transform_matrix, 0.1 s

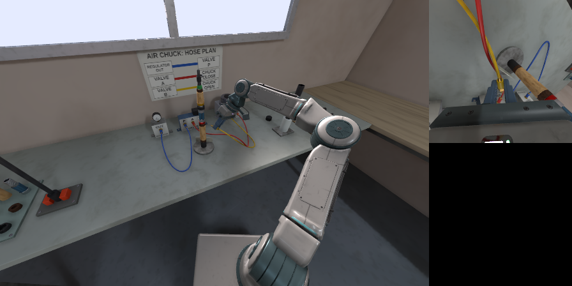R 593 156 104, -4 52 -85, -74 55 37, 14. Base. Camera 7 152 540, 73 2 -68, 3 -100 0
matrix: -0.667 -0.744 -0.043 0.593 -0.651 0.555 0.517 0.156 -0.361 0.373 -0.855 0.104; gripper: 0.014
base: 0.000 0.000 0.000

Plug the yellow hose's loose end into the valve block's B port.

matrix: -0.779 -0.626 0.027 0.613 -0.518 0.668 0.534 0.172 -0.352 0.402 -0.845 0.096; gripper: 0.000
